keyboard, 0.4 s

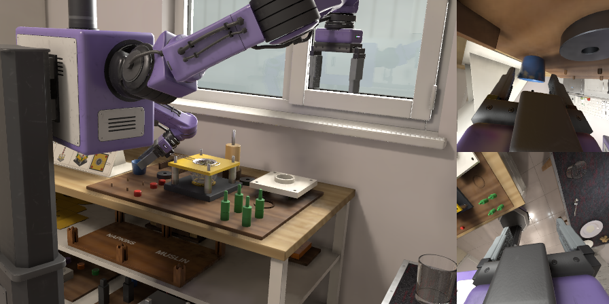R 242 96 1049, 0 100 0, 69 0 -72, 94. L -294 458 1627, -75 65 -11, 15 0 -99, 72. Base. Camera 515, 1 24 97, 100 -4 0

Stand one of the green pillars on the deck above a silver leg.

L> d48 r51 s46 e8 l7 x32
